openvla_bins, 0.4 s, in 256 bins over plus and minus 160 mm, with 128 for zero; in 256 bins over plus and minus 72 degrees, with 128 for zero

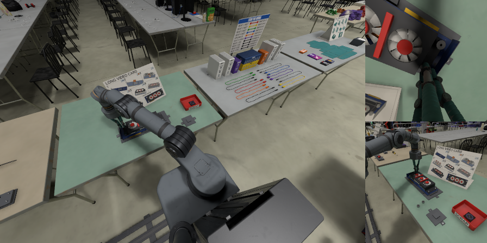R -445 29 902, 0 60 80, 15 79 -59, 11. Base. Camera 800, 0 -59 -81

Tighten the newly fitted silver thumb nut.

128 128 128 128 74 54 21 128 128 128
